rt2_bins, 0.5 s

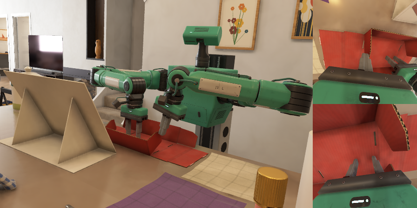R 534 23 935, 0 0 -100, 15 -99 0, 44. L 552 205 1001, 4 -25 -97, 13 -96 26, 0. Base. Camera 1220 814 1286, -70 -68 -20, -70 71 6

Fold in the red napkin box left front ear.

0 128 128 128 128 128 128 154 80 141 145 128 128 128 255 128 128 128
